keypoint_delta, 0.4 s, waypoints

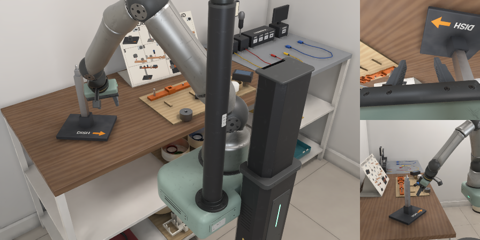R -276 672 1117, 4 88 47, -99 11 -11, 56. Base. Camera 809, -1 56 83, 100 1 0

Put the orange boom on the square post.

R600494652493513480502519445 B500500500
